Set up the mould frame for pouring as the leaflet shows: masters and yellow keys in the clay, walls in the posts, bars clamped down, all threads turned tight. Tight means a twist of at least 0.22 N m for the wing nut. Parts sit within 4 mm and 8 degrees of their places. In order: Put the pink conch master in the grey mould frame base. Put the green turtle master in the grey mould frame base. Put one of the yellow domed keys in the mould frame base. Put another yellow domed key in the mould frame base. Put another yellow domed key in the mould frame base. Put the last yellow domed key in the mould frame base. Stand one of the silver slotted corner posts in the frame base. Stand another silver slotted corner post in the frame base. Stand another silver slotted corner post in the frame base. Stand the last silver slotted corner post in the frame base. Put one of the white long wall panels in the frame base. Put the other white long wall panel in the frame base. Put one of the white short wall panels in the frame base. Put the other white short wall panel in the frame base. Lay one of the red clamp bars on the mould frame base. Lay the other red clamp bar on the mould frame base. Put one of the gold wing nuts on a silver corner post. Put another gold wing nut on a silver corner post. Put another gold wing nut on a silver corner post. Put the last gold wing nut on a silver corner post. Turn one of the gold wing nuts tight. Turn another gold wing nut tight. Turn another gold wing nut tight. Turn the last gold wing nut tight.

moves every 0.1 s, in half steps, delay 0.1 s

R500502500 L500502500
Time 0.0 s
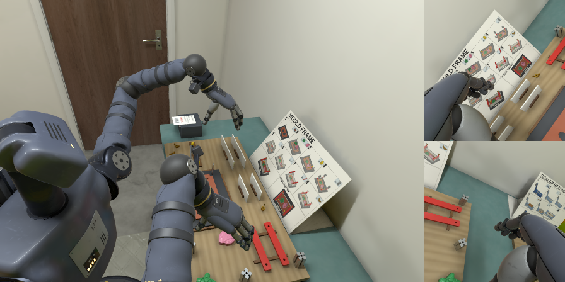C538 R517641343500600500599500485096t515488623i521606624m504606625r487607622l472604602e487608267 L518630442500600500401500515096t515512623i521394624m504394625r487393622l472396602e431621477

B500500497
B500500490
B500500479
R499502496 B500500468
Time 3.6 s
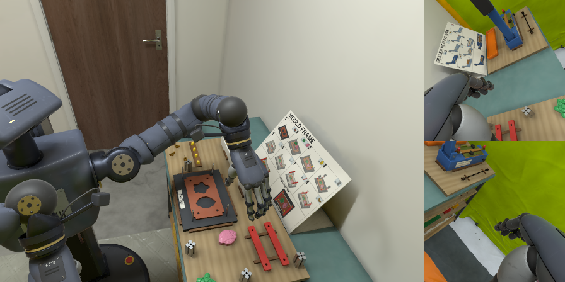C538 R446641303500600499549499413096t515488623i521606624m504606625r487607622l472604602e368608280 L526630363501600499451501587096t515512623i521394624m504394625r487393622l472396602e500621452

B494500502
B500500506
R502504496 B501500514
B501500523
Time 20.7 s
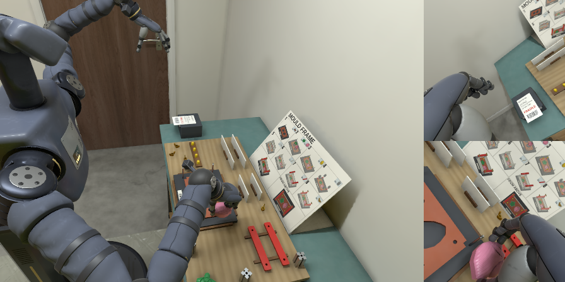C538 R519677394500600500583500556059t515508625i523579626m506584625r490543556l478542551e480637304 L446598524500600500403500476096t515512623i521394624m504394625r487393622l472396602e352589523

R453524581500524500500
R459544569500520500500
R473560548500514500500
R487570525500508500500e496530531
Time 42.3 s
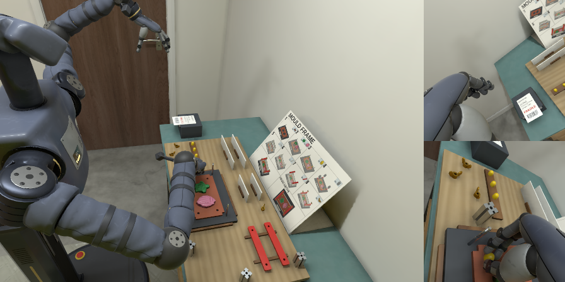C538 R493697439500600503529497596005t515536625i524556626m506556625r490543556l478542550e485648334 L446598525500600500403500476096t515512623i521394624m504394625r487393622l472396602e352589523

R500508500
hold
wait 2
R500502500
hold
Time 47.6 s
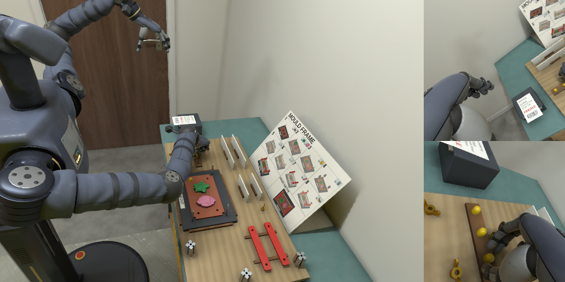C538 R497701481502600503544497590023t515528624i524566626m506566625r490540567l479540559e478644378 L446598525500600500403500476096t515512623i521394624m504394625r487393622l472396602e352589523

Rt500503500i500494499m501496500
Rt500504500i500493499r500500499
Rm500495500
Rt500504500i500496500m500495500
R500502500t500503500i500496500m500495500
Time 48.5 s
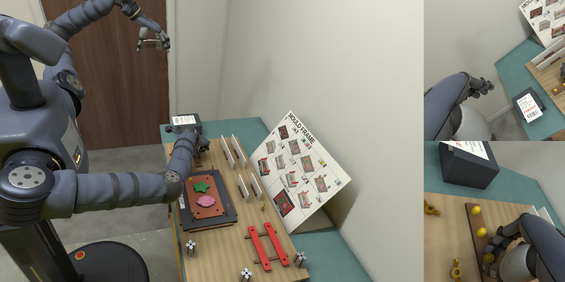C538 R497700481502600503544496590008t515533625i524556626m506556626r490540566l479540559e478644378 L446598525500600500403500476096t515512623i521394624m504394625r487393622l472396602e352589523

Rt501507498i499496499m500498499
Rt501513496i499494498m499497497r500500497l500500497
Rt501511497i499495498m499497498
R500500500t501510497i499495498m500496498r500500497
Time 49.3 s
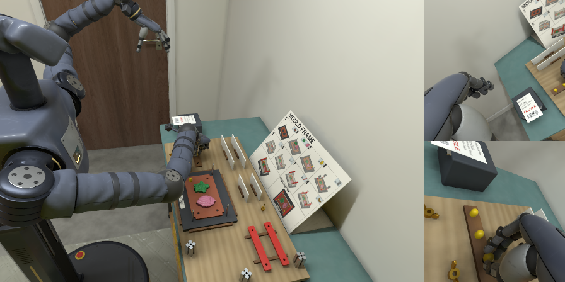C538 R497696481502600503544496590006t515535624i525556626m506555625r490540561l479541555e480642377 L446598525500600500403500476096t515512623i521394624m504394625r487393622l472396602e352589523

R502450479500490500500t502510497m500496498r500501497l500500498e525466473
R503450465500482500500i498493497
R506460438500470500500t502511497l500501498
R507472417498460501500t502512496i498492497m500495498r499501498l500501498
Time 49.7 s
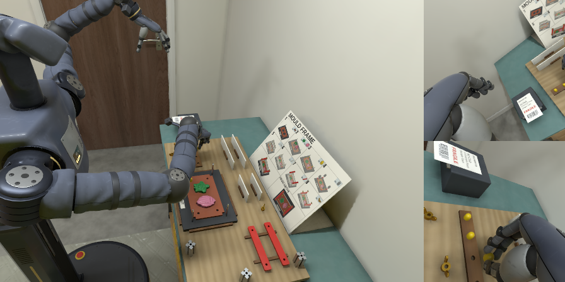C538 R497685475502600503535496594005t515535624i524556625m506555625r491541558l479541553e486636368 L446598525500600500403500476096t515512623i521394624m504394625r487393622l472396602e352589523

R510486400500452503500t502513496
R508498391500446503500r499501499
R508502388501444502500r500502499
R507502390500444500500
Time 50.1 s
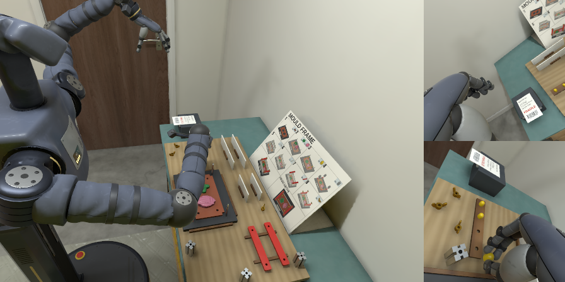C538 R499682454500600504499496600005t515535624i525556625m507555625r490542556l478542551e490637347 L446598524500600500403500476096t515512623i521394624m504394625r487393622l472396602e352589523

R507502390498444501500
R508502388498444501500e498500434
R510502390500444503500e496496438
R510504390500446503500e495496446
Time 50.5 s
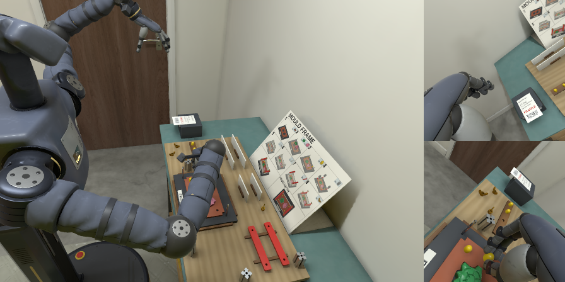C538 R500682430500600504459497591005t515535624i525556625m507555625r490543556l478542551e489638331 L446598525500600500403500476096t515512623i521394624m504394625r487393622l472396602e352589523

R510508390498446501500
R508514394498448501500
R505534411498456501500
R505552434498466501500
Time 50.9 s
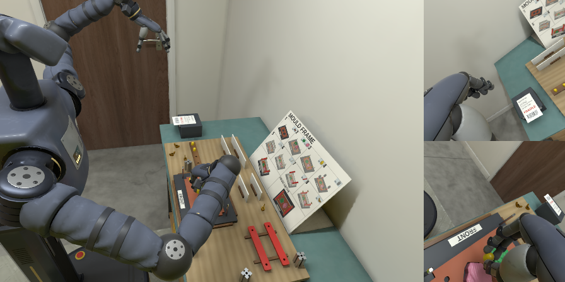C538 R502683407498600503428496569005t515535624i525556625m507555625r490543556l478542551e487639321 L446598524500600500403500476096t515512623i521394624m504394625r487393622l472396602e352589523

R504558462497480502500
R504546485498492501500
R499526496
R499510498
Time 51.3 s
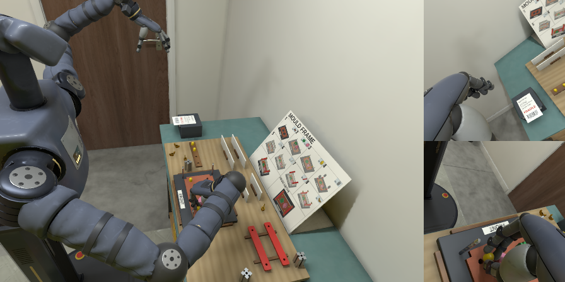C538 R503694400497600502420496559005t515535624i525556625m507555625r490543556l478542551e485643321 L446598525500600500403500476096t515512623i521394624m504394625r487393622l472396602e352589523

hold
R500502500t503513496i497491497
hold
R501506502
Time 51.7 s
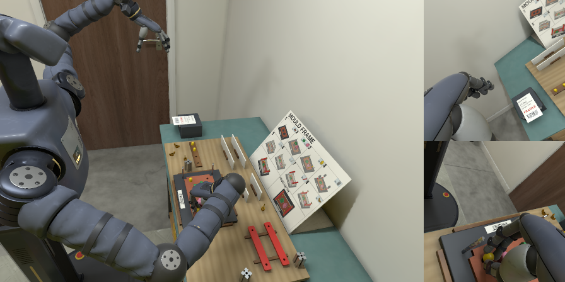C538 R502694400497600502420496560005t515535624i524556626m507555625r490543556l478542551e485643321 L446598524500600500403500476096t515512623i521394624m504394625r487393622l472396602e352589523

R501512502
R500514500
R500512500e501498502
R500512500e503494500
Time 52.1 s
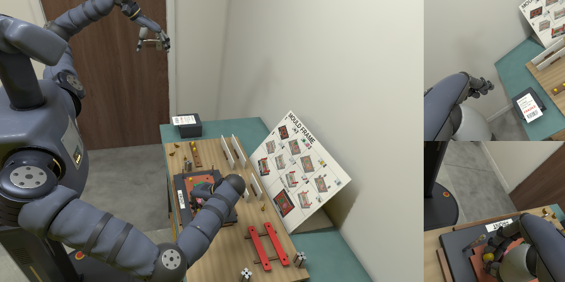C538 R503696400497600502420496560005t515535624i524556626m506555625r490543556l478542551e485643321 L446598525500600500403500476096t515512623i521394624m504394625r487393622l472396602e352589523

R500510500
R499508498
hold
hold
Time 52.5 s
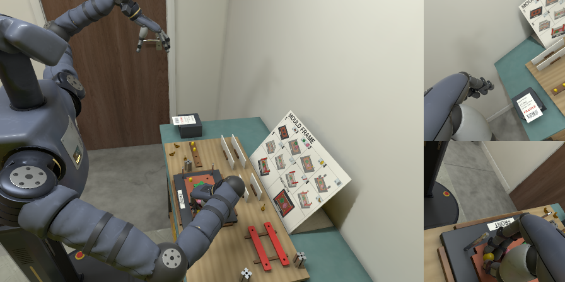C538 R502697400497600502420496560005t515535624i524556626m506555625r490543556l478542551e485643321 L446598525500600500403500476096t515512623i521394624m504394625r487393622l472396602e352589523

R502506499
hold
hold
hold
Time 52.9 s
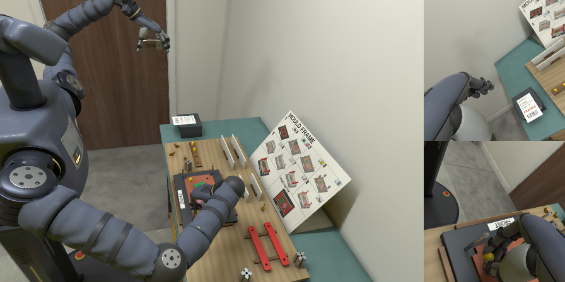C538 R503697400497600502420496560005t515535624i524556626m506555625r490543556l478542551e485643321 L446598525500600500403500476096t515512623i521394624m504394625r487393622l472396602e352589523

Li501500500r500508501l500501501
Li502500500m501500500r500538496l502520507
Lm502500500r502563471l505552498
Li502500500r502553450l507562471
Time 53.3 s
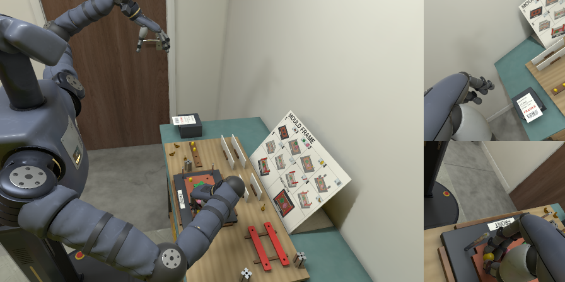C538 R503697400497600502420496560005t515535624i524556626m506555625r490543556l478542551e485643321 L446598525500600500403500476096t515512623i523395624m505394625r487434616l474420609e352589523

Lr502526452l505541452
Lr501505473l502514462
Ll500500483
hold
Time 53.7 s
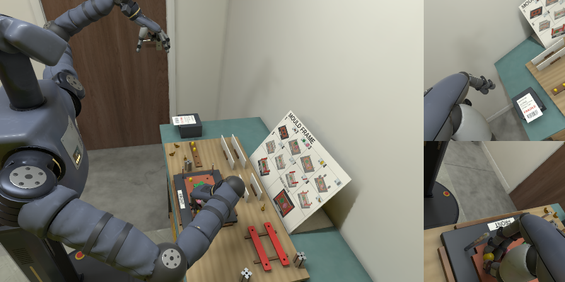C538 R503697400497600502420496560005t515535624i524556626m506555625r490543556l478542551e485643321 L446598525500600500403500476096t515512623i524395624m506394625r490460568l478462562e352589523

Rt501507498i499495498m500498499 Lr500500498l500499497
Rt499500500i500499500m500499500 Ll501500498
Rt500498500i500502500m500502500 Ll501500499
Rt500497500i500503500m500503500
Rt500496500i500504500m500504500
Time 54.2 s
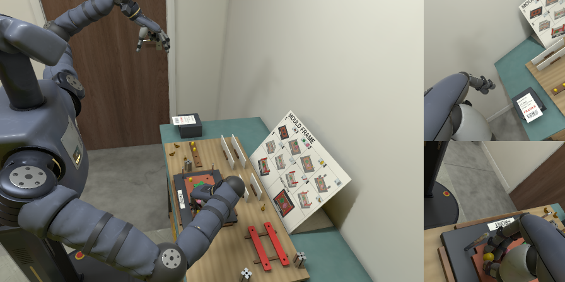C538 R503697400497600502420496560009t515534624i524559626m506556625r490543556l478542551e485643321 L446598525500600500403500476096t515512623i524395624m506394625r490460566l479461560e352589523

R500504500t500491500i500509499m500510500r500499502l500499501
Rt500490500m500510500r500496503l501497503
Rt500490500i500505499m500507500r500499505l500499504
Rt500492500i500501500m500502500r500499504l500499503
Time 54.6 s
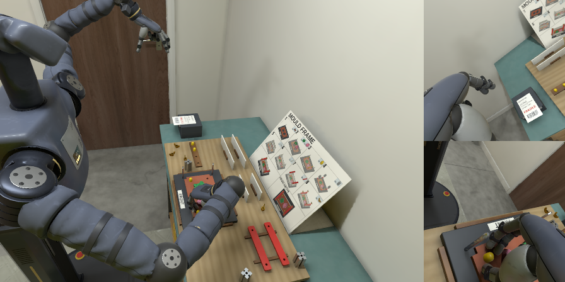C538 R502697400497600502420497560026t515526623i524567625m506567625r490540559l478540554e485643321 L446598525500600500403500476096t515512623i524395624m506394625r490460566l479461560e352589523

Rt500494501r500501505l500500502
R500496500r500499505l500500503
R502482499t500498501
R502468499501500502500t500503500r500500502l500500503
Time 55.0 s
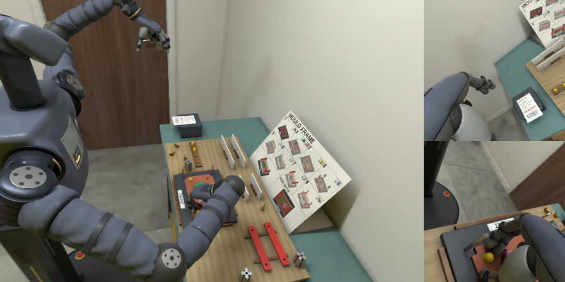C538 R503696400497600502420497560031t515521624i524567625m506567625r490540565l478540557e485643321 L446598525500600500403500476096t515512623i524395624m506394625r490460566l479461560e352589523

R500462500t500506500r500500501
R500458497500502500500l501500501
R501454494498506501500t500504500l501500501
R505448486500516500500
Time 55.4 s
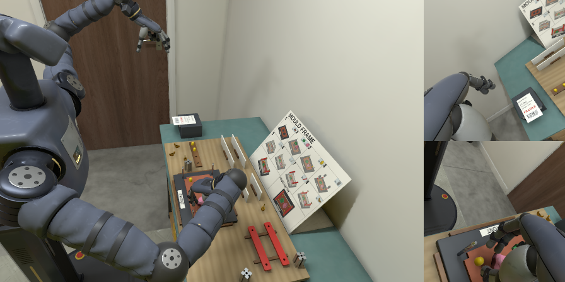C538 R503686399497600502421496561025t515526624i524567625m506567625r490540566l479540559e486639319 L446598525500600500403500476096t515512623i524395624m506394625r490460566l479461560e352589523

R510446477500528500500
R515454466500540500500e487470440
R519468456499550498500
R520480450499558498500
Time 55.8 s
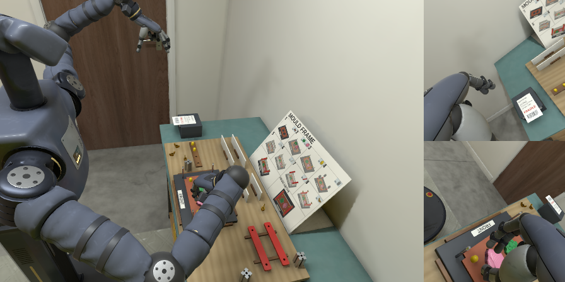C538 R506676393498600502441497581024t515527624i524567625m506567625r490540566l479540559e483634307 L446598525500600500403500476096t515512623i524395624m506394625r490460566l479461560e352589523

R520486447500560500500
R522488446500560500500
R523488447500562500500
R521490449498562501500
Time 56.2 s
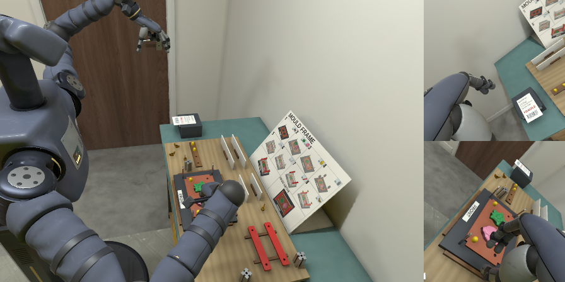C538 R511672381500600503484497599024t515527624i524566625m506567625r490540566l479540559e474631291 L446598524500600500403500476096t515512623i524395624m506394625r490460566l479461560e352589523

R521490449498562501500
R523488447497560500500e459470449
R523488447499560498500
R521488449500562500500
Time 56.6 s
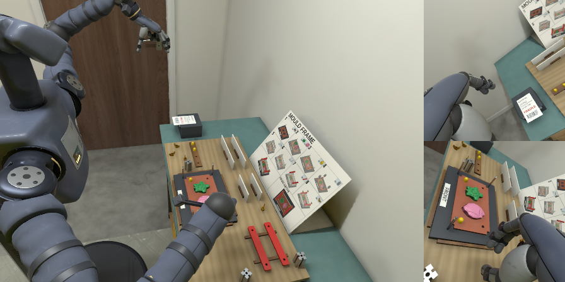C538 R516670370501600501529498596024t515527624i524566625m506567625r490540566l479540559e465625280 L446598524500600500403500476096t515512623i524395624m506394625r490460566l479461560e352589523

R521490449498562501500
R523488447498562501500
R523488447498562501500
R521490452498560501500
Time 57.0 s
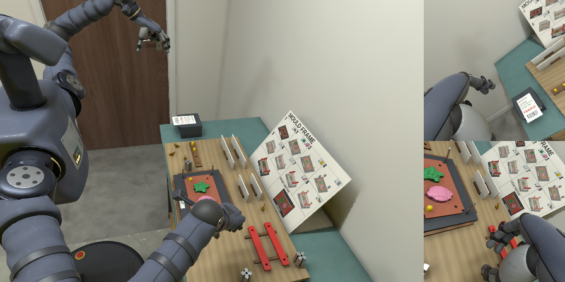C538 R520667358500600501569499572024t515527624i524566625m506567625r490540566l479540559e458622274 L446598524500600500403500476096t515512623i524395624m506394625r490460566l479461560e352589523

R519490456498554501500
R517492462500544500500
R512496473500532500500
R505500484498520501500
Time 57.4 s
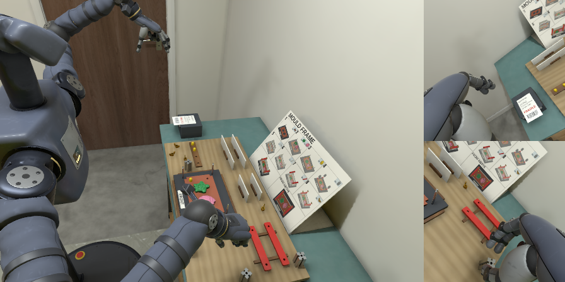C538 R524664350500600501589500545024t515527624i524566625m506567625r490540566l479540559e456621273 L446598524500600500403500476096t515512623i524395624m506394625r490460566l479461560e352589523

hold
hold
hold
L500504500
R500502500 L505512504499502498500
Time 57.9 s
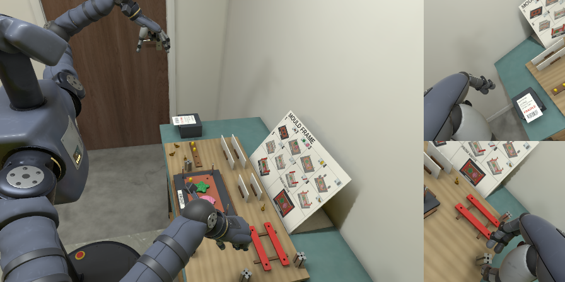C538 R524664349500600500591500542024t515527624i524566625m506567625r490540566l479540559e456621273 L446598525500600500403500476096t515512623i524395624m506394625r490460566l479461560e352589523

L513530510497504500500
L525550516494506499500
L537570519493510498500
L549588515493514498500
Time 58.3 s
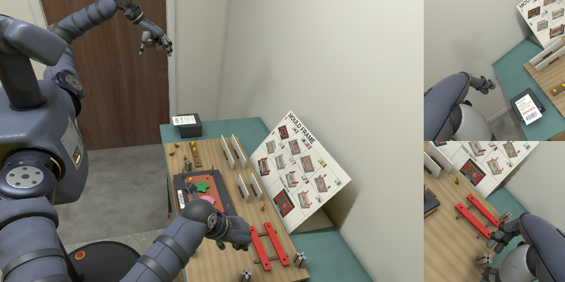C538 R524664349500600500591500542024t515527624i524566625m506567625r490540566l479540559e456621273 L450605527501600497402500480096t515512623i524395624m506394625r490460566l479461560e356596526

L561604504493518498500e542564526
L572614488493522498500e555572526
L581620471496528498500
Re502500499 L585624453499530498500e573572517
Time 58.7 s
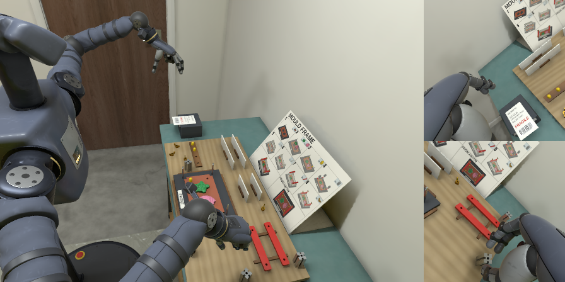C538 R524664349500600500591500542024t515527624i524566625m506567625r490540566l479540559e456621273 L464628526501600492400501495096t515512623i524395624m506394625r490460566l479461560e367610532

L586618435502532496500e574564512
L584608422504536495500e576556505
L575598413505536496500e580548500
L564584412506534495500e572536496
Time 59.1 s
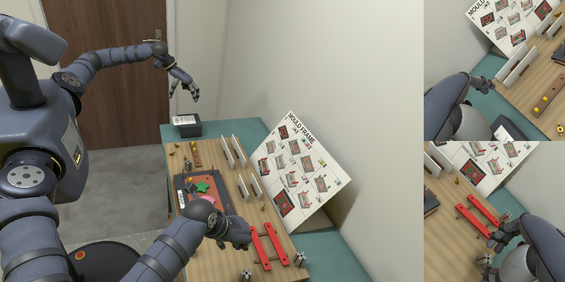C538 R524664349500600500591500542024t515527624i524566625m506567625r490540566l479540559e456621273 L482652512501600492402502520096t515512623i524395624m506394625r490460566l479461560e384623533

L551570419508530494500e562528493
L538554431506524495500e550520493
L526538448505518496500e540514493
L515524466505512496500e524508495
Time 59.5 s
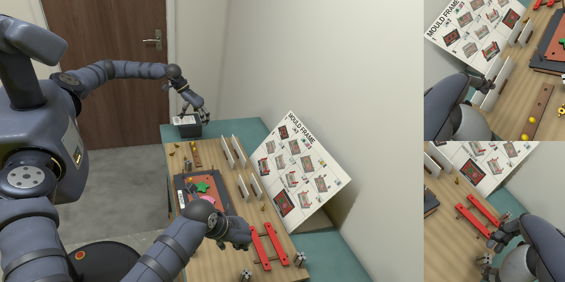C538 R524664349500600500591500542024t515527624i524566625m506567625r490540566l479540559e456621273 L493666495502600497409503540096t515512623i524395624m506394625r490460566l479461560e396629531

L506512485502506499500
hold
hold
L499506498t500498501i500503501m500502500
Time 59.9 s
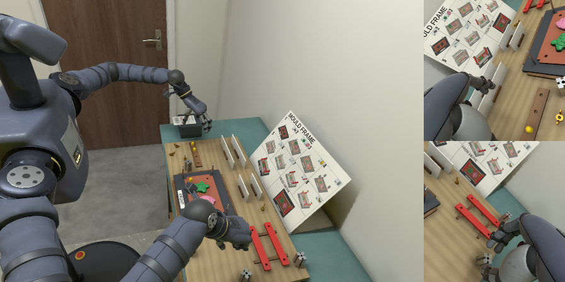C538 R524664349500600500591500542024t515527624i524566625m506567625r490540566l479540559e456621273 L494668492503600498410503544096t515512623i524395624m506394625r490460566l479461560e397629531

L499514498t500490501i500513501m500510500
L500522500t500489501i500514501m500512500
L500526500t500486501i500511500m500512500
L500530500t500488500i500510500m500512500
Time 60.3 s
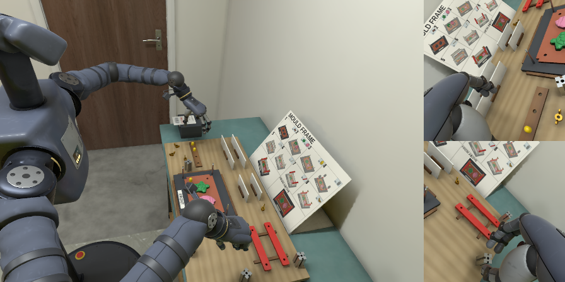C538 R524664349500600500591500542024t515527624i524566625m506567625r490540566l479540559e456621273 L494671492503600498410504544081t515502624i524408626m506404625r490460566l479461560e397630530

L500534500500500497500t500488500i500511500m500512500
L500540500t500488500i500511500m500512500
L499544498t500489500i500511500m500512500
L499544498t500490500i500512500m500512500
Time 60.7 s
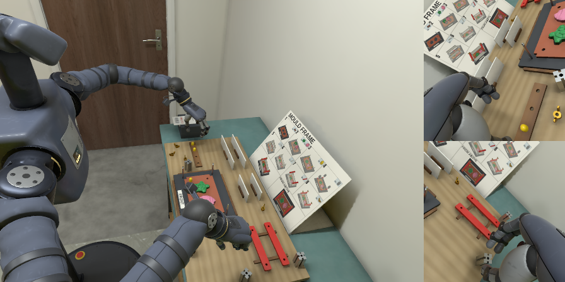C538 R524664349500600500591500542024t515527624i524566625m506567625r490540566l479540559e456621273 L494679492504600498410504544053t515487625i524421626m506419625r490460566l479461560e396633530

L498542501t500491500i500506500m500511500
L501536502t500492500i500506500m500505500
R500502500 L500532500t500497500m500504500
L500528500i500502500m500501500
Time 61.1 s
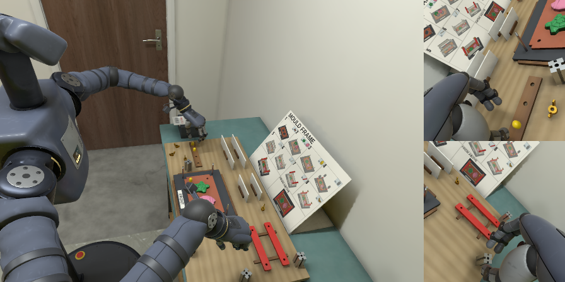C538 R524664349500600500591500542024t515527624i524566625m506567625r490540566l479540559e456621273 L494687492504600498410504544031t515477625i524430626m506430625r490460566l479461560e396635529

L498524501t500495499i499504499m500504499l500499499
L500520500t500498500i500501500m500501500l500499500
L500514500
L499508498
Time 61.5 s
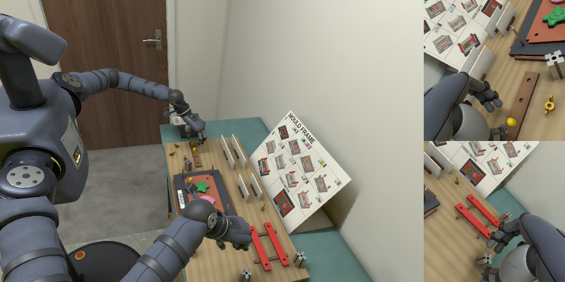C538 R524664349500600500591500542024t515527624i524566625m506567625r490540566l479540559e456621273 L494691492504600498410505544026t515474624i524433625m506433625r490460566l479461559e396637529

Li500499500
hold
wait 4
L500504500
hold
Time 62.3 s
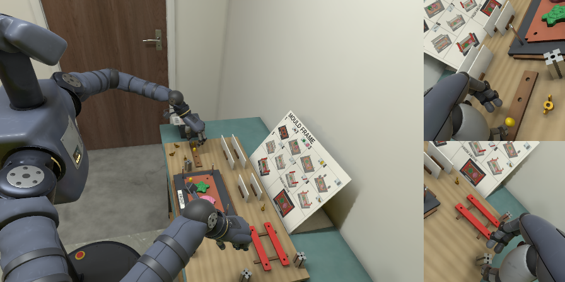C538 R524664349500600500591500542024t515527624i524566625m506567625r490540566l479540559e456621273 L494692492504600498410505544027t515475625i524432626m506433625r490460566l479460560e396637529

hold
hold
L500520500t500496499i500502499m500501499
L501538502t500491498i500505499m500504499r500499499l500500499
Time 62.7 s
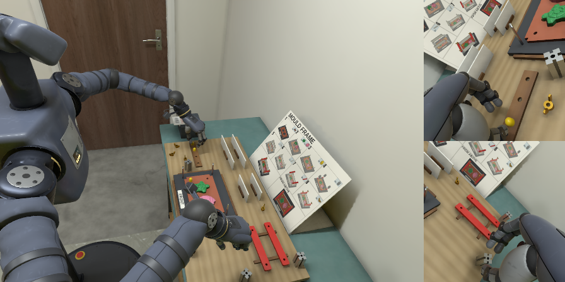C538 R524664349500600500591500542024t515527624i524566625m506567625r490540566l479540559e456621273 L494693492504600498410505544026t515474624i524433625m506433625r490460566l479460560e396637529

L500544500t500496500i500502500m500501500r500499500l500501500
L501536502t501494498i499503499m500503499r500499499l500500499
L500522500t500504501i500499501m501499501r500500501l500500501
hold
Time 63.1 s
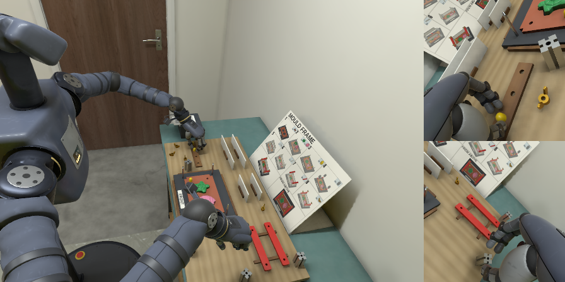C538 R524664349500600500591500542024t515527624i524566625m506567625r490540566l479540559e456621273 L494700492504600498410505544017t516467623i523436625m506436624r490459565l478461559e397640528

L500504500
Lt500505501
Lt500499501i500506500m500505500
Lt500498501i500507500
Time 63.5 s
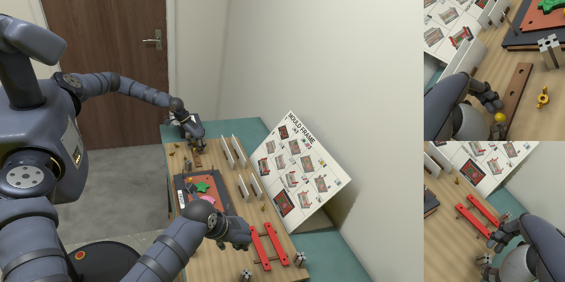C538 R524664349500600500591500542024t515527624i524566625m506567625r490540566l479540559e456621273 L495700492504600498410505544019t516469624i524436626m507435626r490460566l478461560e397640528

Lt499497501i500507500m500506500
Lt499496500i500507499m500506500
Lt499495500i500507500m500506500
Lt500494500i500507500m500506500
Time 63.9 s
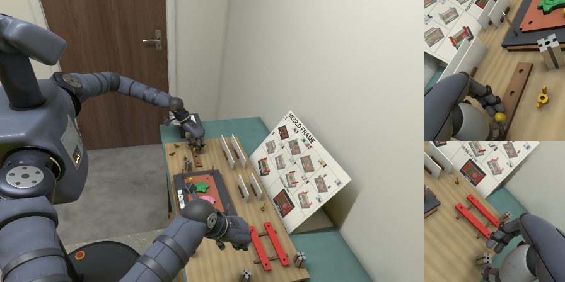C538 R524664349500600500591500542024t515527624i524566625m506567625r490540566l479540559e456621273 L494700492504600498410504544009t515468625i524444626m507443626r490460566l478461560e397640528

Lt500498499i500501499m500506499
Lt500493498i499504498m499503499l501500499
Lt501487496i498506497m499504497r500500498l501500498
Lt501482494i498508497m499505496r500500497l501500497
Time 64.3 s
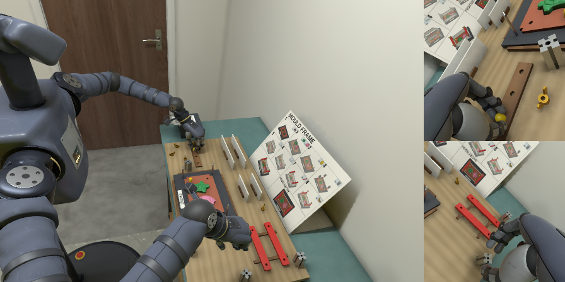C538 R524664349500600500591500542024t515527624i524566625m506567625r490540566l479540559e456621273 L494700492504600498410504544007t515467625i524446626m506446626r490460566l479461559e397640528

L500504500t501482494i498508497
L500492500i498508497m500506497r500500497l501500497
L500476500m500507497r500500497
L500464500i497509497l500500498
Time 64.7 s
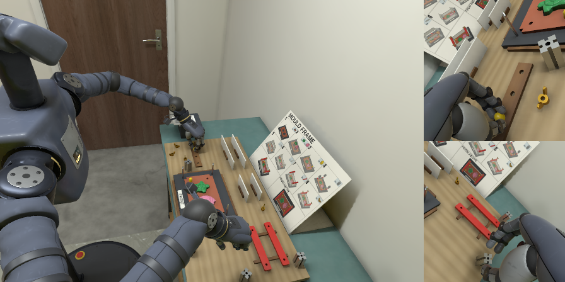C538 R524664349500600500591500542024t515527624i524566625m506567625r490540566l479540559e456621273 L494698492504600498410504544005t515465624i525446626m507445625r490460562l479461556e396639528

L502462499r500500497l500500498
L502460496500502500500e505478506
L503456490500504500500r500499497l500499498
L507454480500510500500
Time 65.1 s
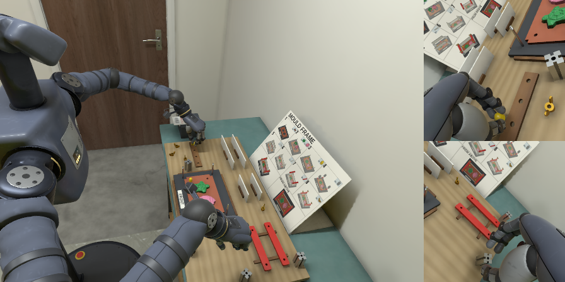C538 R524664349500600500591500542024t515527624i524566625m506567625r490540566l479540559e456621273 L495688491504600499411505545005t515465624i524446626m507445625r490460559l479460553e397635529

L511454464498514501500
L518462444498522501500r500499498l500499498
L524474426500532500500
L531488411500538500500
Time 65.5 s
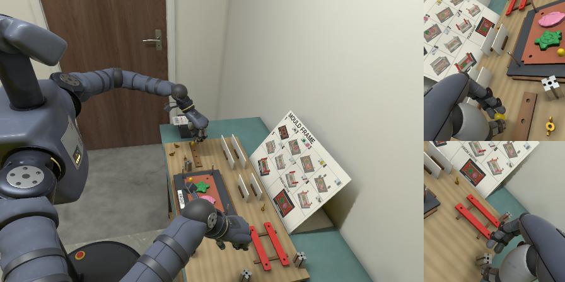C538 R524664349500600500591500542024t515527624i524566625m506567625r490540566l479540559e456621273 L498680480504600497420505559005t515465624i524446626m507445625r490459556l478459551e405636527

L532498406500540500500r499498499
L532502403500540500500
L533502405499540498500
L530512407499538498500e577510452
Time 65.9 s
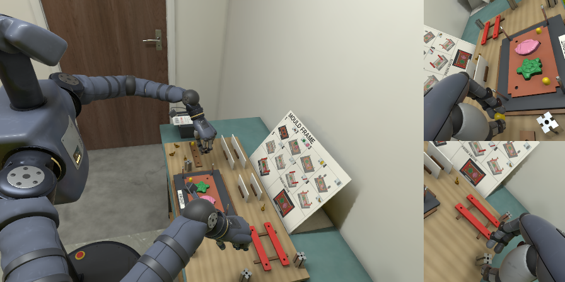C538 R524664349500600500591500542024t515527624i524566625m506567625r490540566l479540559e456621273 L505679459503600496441505581005t515465624i524446626m507445625r490457556l478459551e422641518

L529528415500534500500
L520550437500526500500
L513564460499516498500
L504558482499508498500
